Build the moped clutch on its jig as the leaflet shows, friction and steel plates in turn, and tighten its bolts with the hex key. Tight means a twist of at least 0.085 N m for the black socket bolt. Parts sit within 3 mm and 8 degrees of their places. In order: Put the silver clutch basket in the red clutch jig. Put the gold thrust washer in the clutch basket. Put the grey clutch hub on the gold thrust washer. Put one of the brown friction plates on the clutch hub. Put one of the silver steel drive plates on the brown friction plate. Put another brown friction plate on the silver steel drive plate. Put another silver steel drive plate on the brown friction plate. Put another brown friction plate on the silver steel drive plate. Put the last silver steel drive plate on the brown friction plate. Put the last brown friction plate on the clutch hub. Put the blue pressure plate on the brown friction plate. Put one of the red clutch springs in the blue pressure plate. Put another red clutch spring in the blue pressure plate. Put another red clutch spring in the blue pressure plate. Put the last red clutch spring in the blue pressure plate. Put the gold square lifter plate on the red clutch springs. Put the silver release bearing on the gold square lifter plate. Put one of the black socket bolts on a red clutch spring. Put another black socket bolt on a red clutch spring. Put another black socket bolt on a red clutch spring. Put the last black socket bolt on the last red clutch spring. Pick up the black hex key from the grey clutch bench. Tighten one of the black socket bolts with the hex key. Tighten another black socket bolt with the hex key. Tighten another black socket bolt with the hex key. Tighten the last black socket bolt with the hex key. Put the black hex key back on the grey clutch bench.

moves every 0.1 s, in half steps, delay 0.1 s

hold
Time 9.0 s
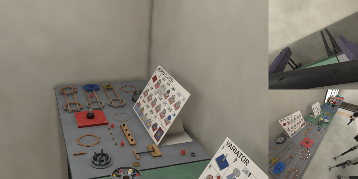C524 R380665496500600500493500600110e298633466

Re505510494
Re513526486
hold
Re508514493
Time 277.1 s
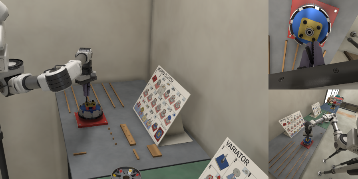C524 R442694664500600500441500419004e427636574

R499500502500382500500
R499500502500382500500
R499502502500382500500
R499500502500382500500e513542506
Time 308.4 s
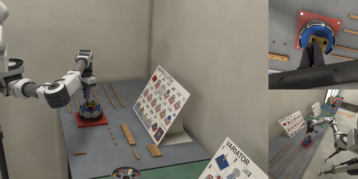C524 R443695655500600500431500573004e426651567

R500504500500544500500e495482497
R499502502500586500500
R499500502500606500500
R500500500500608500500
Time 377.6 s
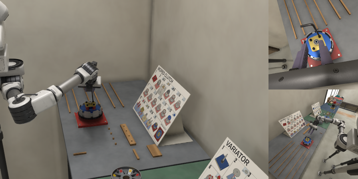C524 R447681653487568572599506512025e397657543

R492524516565496507500e455584483
R502520514565506502500e454584489
R511516510560512500500e456582495
R516514503550516497500e461568499
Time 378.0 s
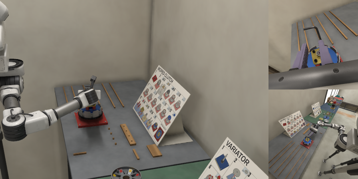C524 R447686656485527595599503514025e388674540

R518514500539518497500e464556501
R514512498527516499500e472542502
R509508500515510501500e485528504
Re495510502
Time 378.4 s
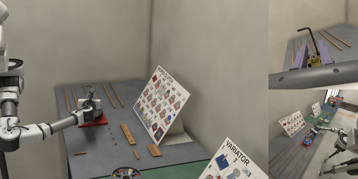C524 R450689656497502600600500503025e381687540

hold
R500500500500500500500
hold
hold
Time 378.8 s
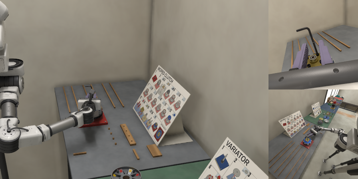C524 R450689656498500600600500502025e380689541

R499502511500502500500
R500502522
R500502529
R501504529502502501500
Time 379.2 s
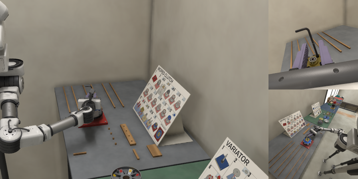C524 R450690659499500600600500501025e381689541

R501504529
R501502531502502501500
R500502529500502500500
R500504524500502500500
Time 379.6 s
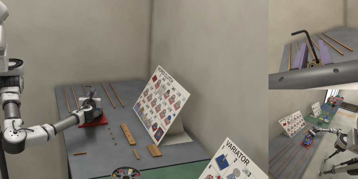C524 R451690666500499600600501500025e385691543

R500502513500502500500e508498502
Re503496499
R500500500
R500500500500500500474
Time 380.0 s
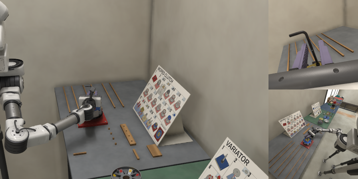C524 R451691668501499600600501499025e387691543

hold
hold
hold
hold
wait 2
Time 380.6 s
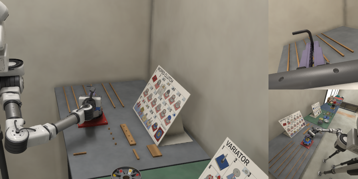C524 R451691668501499600600501499005e387691543

hold
R500492500
R500484500
R500478500
R500476500
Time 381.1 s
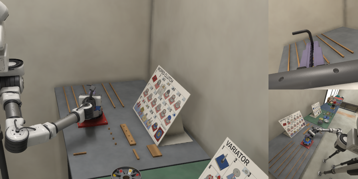C524 R451688668501499600600501499005e387690543

R500484500
hold
R500498500
hold
hold
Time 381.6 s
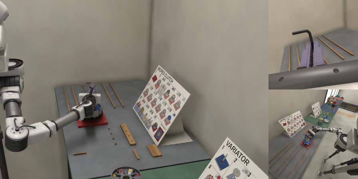C524 R450686668501499600600501499005e388688543

R496500503498498499500
R489498508494492499500e513490502
R479496517487484500500e526484506
R471496524479478499500e538476509
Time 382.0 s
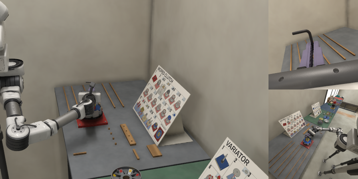C524 R449685669497502600600500503005e389687543

R465500528470474497500e549472514
R463504527461472495500e557474520
R468510525453476491500e562476527
R482512518448484489500e563472530
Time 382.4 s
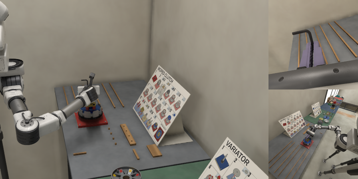C524 R441685675479527594598500522005e399682546

R498512513446496488500e562472534
R514506507446508488500e560472537
R527498504451518490500e553474534
R534488503460524492500e552474540
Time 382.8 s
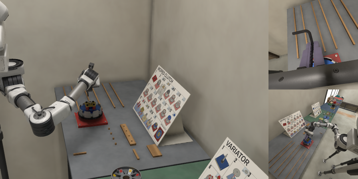C524 R442687677482563576597500523005e412676553

R537482502465526494500e548476538
R533480500470526497500e540474532
R526480501479522499500e531476528
R520484501487516500500e524484525
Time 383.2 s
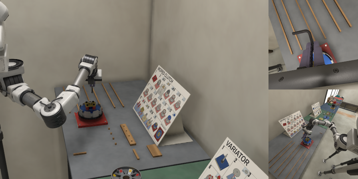C524 R449684678497580560600500504005e422671561

R511492501493508501500e511492510
Re506498507
hold
R498502499500500500500
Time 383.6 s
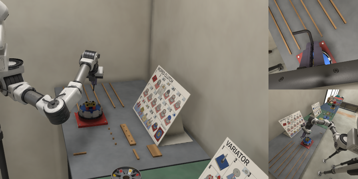C524 R451682678500583556600500499005e425668565

hold
R505500494498502499500
R517500479496506500500
R532502456491512500500
R551504429484518501500
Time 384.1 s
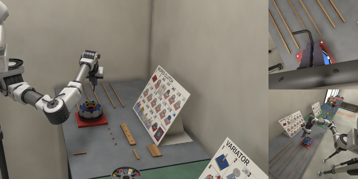C524 R452682676502583555600500497005e425668564

R566506407479522503500
R575506398476524504500
R577504393475526506500
R576504392475526506500
